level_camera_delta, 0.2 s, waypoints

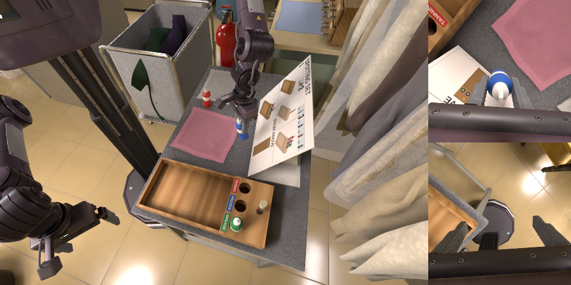R -340 521 85, 0 100 0, -85 0 -52, 110. L 67 556 445, 0 100 -8, -41 7 91, 37. Base. Camera 701, -5 83 56, 100 6 0

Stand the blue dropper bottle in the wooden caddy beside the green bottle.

R500501500500500500500 L486497393491443508495 B500499500
